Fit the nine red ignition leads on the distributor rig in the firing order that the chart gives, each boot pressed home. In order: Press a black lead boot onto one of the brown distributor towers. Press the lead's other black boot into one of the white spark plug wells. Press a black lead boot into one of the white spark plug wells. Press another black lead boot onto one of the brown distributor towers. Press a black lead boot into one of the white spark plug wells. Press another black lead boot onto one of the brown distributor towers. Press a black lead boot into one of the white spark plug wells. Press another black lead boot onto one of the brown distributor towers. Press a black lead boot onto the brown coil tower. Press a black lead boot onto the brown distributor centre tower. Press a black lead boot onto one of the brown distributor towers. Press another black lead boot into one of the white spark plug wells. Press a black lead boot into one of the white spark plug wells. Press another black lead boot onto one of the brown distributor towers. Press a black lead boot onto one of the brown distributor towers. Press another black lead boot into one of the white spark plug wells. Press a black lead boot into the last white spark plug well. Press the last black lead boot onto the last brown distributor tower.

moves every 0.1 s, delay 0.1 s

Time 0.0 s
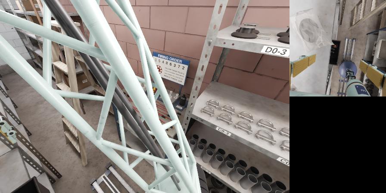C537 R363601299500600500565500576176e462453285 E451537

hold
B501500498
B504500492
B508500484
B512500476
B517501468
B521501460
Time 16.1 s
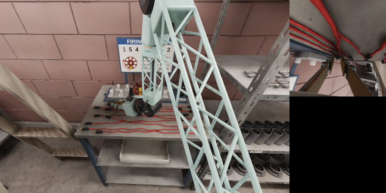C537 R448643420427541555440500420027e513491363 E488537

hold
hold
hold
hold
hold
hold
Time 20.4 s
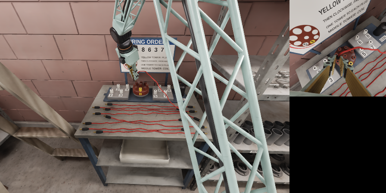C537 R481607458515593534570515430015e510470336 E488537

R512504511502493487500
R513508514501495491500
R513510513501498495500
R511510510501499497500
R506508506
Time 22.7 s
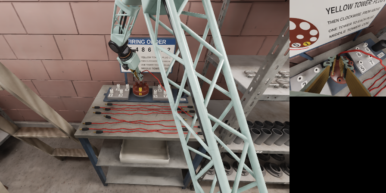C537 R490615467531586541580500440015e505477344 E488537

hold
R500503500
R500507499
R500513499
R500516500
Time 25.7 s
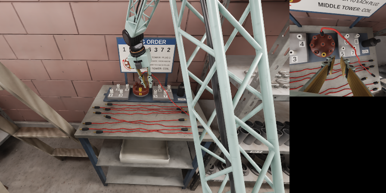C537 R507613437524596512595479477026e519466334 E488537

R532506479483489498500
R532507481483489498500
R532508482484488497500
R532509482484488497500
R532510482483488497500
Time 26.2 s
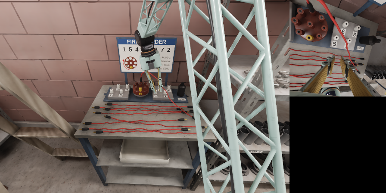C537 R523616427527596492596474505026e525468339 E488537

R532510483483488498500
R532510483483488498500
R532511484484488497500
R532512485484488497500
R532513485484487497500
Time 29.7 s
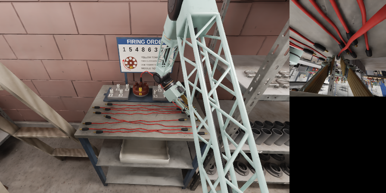C537 R580645392562559448564500577026e535495373 E488537

hold
hold
hold
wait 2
R499497501
R498492502
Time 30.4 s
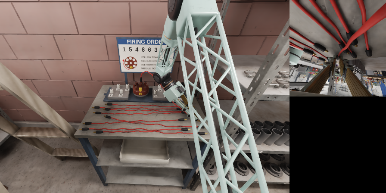C537 R580644392562559448564500577015e535495372 E488537

R497483503501500502500
R496476505503499504500
R494473507507500507500
R493474509510500510500
R494477511511500513500
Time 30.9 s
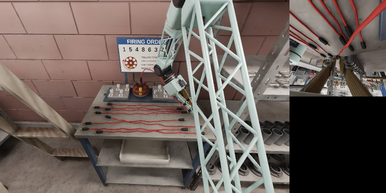C537 R578634394558566453564499577015e536487364 E488537

R493480513512499514500
R492483515512499515500
R490484517513498515500
R489485520513498516500
R489486521512497516500
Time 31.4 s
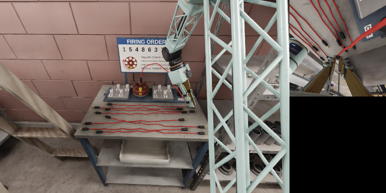C537 R574624402541586470562498578015e543470345 E488537

R488488524512497516500
R487489525512497516500
R486490527512496517500
R485491529511496517500
R485493531511496517500
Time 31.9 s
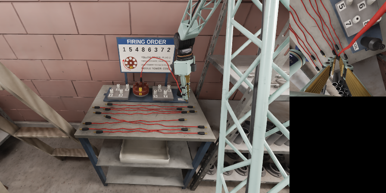C537 R567618415516598490557499582015e550462332 E488537

R484494533511495517500
R483495536511494517500
R482496539511495517500
R480497541511495518500
R480498543511494518500
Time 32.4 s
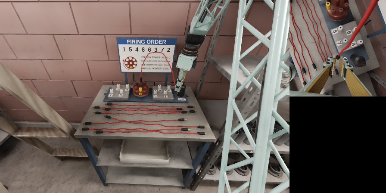C537 R558615433489599506550500587015e557462332 E488537

R479500547510494518500
R478502549509494517500
R477504549508494516500
R477505547508495514500
R476507539506497511500
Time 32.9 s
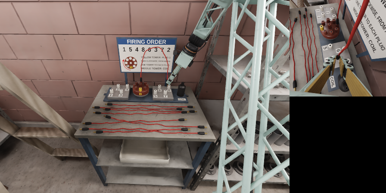C537 R547615455465592515540501591015e563471345 E488537

R476509530505498508500
R479511519504499505500
R484511511
R490508505
R495505502
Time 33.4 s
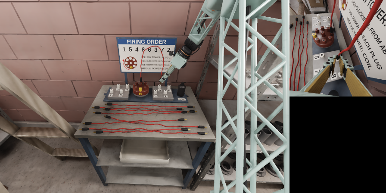C537 R536620469454587518536500593015e563480357 E488537

hold
R500501500
hold
hold
hold
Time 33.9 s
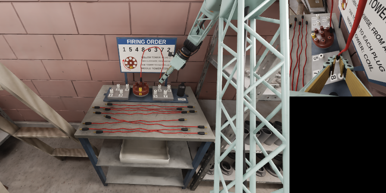C537 R535621469453586519537500593015e563480357 E488537

hold
hold
hold
R501505499
R501509499500501501500
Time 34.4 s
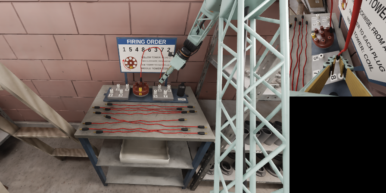C537 R535621469453587519537500593015e563480357 E488537

R500512500501501501500
R500511500
hold
R499503500
hold
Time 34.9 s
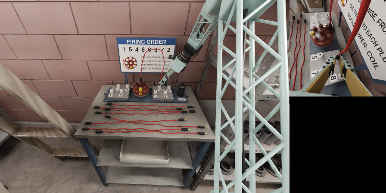C537 R536625469453586520537499593015e563482359 E488537

hold
hold
R500507500
R500513499
R500516500
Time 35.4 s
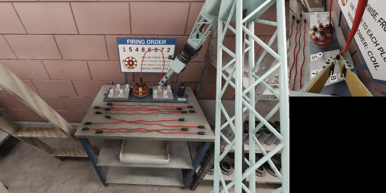C537 R536627469453586520537499593015e563482359 E488537

R499515500
R499514500
R499511500
R499505500
R499500500
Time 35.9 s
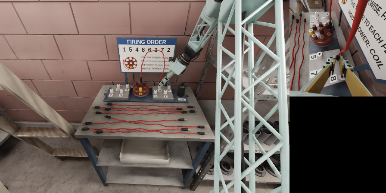C537 R536628469451585521537499593015e564483361 E488537

R499499500
hold
hold
hold
hold
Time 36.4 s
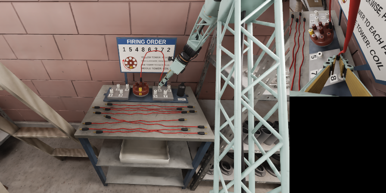C537 R536628469453586520537499593015e563483360 E488537

hold
R500500500500500500510
hold
R502499499
R505496497
R512491494
R519487492
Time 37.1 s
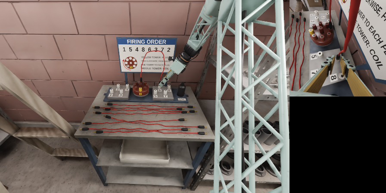C537 R537628468453586520537499593025e564482359 E488537

R524486489499499498500
R525487487498499494500
R519492486497498490500
R513495486496497486500
R509500487495496482500
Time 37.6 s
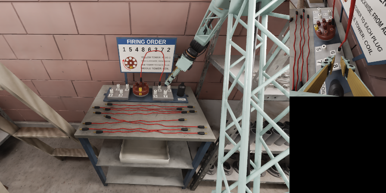C537 R548621463459589518536498593026e566477353 E488537

R507501486495496480500
R507502486495496480500
R507502484495496480500
R507504483495496480500
R506505482495496479500
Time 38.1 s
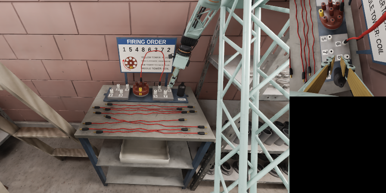C537 R552622455486599510528495596026e556473349 E488537

R507505482495497479500
R506506481495497480500
R506507480495496480500
R506508479495496480500
R507508478495496480500
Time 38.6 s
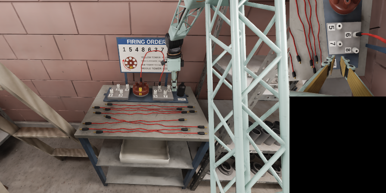C537 R556625445519598503520494598026e545472348 E488537

R507509477495496480500
R506510475495496479500
R506511475496497479500
R506512474496497480500
R506513474495497480500
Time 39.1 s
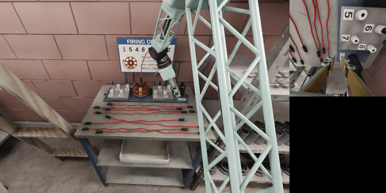C537 R560629433550587499511495599026e532474350 E488537

R506512475495497481500
R505512478496497484500
R503508483497498488500
R501505489498499492500
hold
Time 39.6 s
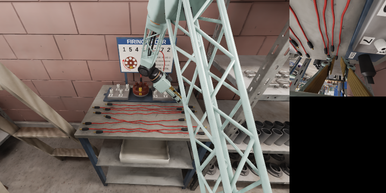C537 R563635421572570498504499600026e521481355 E488537

hold
R500500500499500500500
hold
R501501500
R505502500500500498500
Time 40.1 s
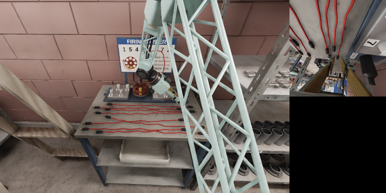C537 R563635420574567497504500600026e519482356 E488537

R512504500500500495500
R522507499499500490500
R530510499499500487500
R531513499499499487500
R527514499500499490500
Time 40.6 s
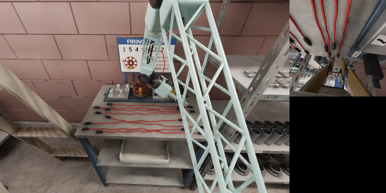C537 R570637420580560496504500600026e519488363 E488537

R518514499500500494500
R510513500500500497500
R504510500
R501506500
hold
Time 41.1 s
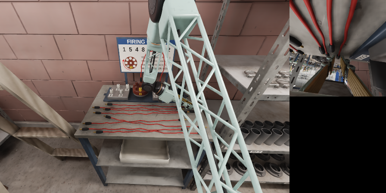C537 R580644419586550496504501600026e520497371 E488537

hold
hold
R500500500500500500474
hold
hold
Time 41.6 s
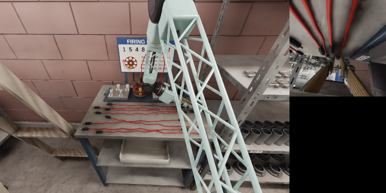C537 R580645419587550496504501600019e519497371 E488537

hold
hold
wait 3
R499496500
R498492500
R495484502501501502500
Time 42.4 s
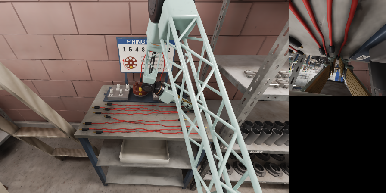C537 R580644419587550496504501600015e519497371 E488537

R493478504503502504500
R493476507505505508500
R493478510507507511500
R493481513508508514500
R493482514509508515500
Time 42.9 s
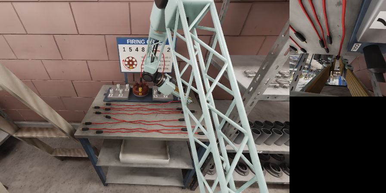C537 R576634423580560494512493599015e523487362 E488537

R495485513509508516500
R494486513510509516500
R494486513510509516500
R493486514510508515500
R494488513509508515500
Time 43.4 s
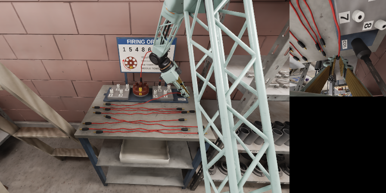C537 R573626430560580495531483594015e533476352 E488537

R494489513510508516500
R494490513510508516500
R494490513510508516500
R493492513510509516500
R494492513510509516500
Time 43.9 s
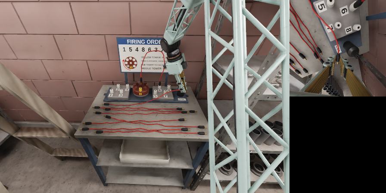C537 R569620436537593502549478584016e543469343 E488537

R494493513510508516500
R494495513510508516500
R493495512510508517500
R493495512510508517500
R494497512510508516500
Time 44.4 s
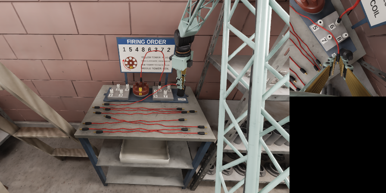C537 R565617443513598514567481572015e551464336 E488537

R494498512510509516500
R494499512510509516500
R494499512510508516500
R494501512510508516500
R494502512510508515500
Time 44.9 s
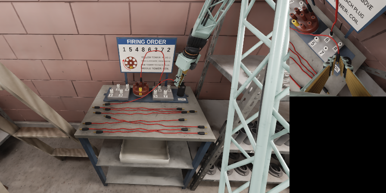C537 R562616449490595530581490558015e558462332 E488537

R493503515509507514500
R491505518508506512500
R488507523505505508500
R486508526503503505500
R487509524502501502500
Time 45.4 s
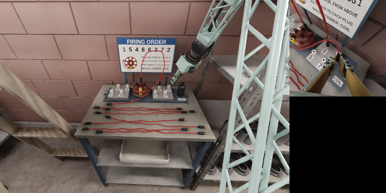C537 R557618459477587543588500548015e563464335 E488537

R490509519
R494507511
R497505505
R499502501
hold
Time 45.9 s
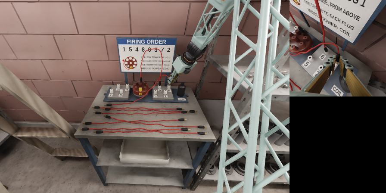C537 R553621466476587544588500547015e561469342 E488537

hold
hold
R501498498
R502495494
R505492486499497498500
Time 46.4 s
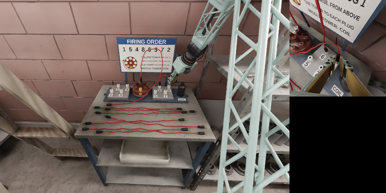C537 R553621465476586544588500547015e562468342 E488537

R508492479497495496500
R511495471495492494500
R512498465493489492500
R514501463492486490500
R514503464492486489500
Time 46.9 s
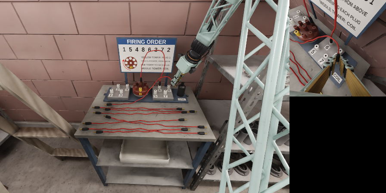C537 R558618452479591537581495559015e562464334 E488537

R514505467491486488500
R513506469491486488500
R513507472491486488500
R514507473492486488500
R514509475492486488500
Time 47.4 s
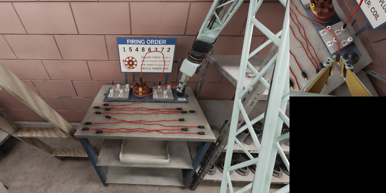C537 R564620437488597523563489577015e561461330 E488537

R514510477492486488500
R514512480492486488500
R514512482492486488500
R514513485492487488500
R514514486492487488500
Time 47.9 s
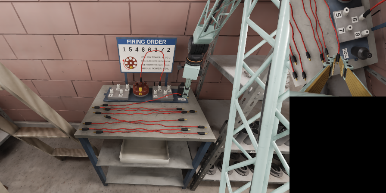C537 R572626425505599509537490592015e559461331 E488537

R514516489492486488500
R514517491493486488500
R514517494493487489500
R513518496494488489500
R511520498495490491500
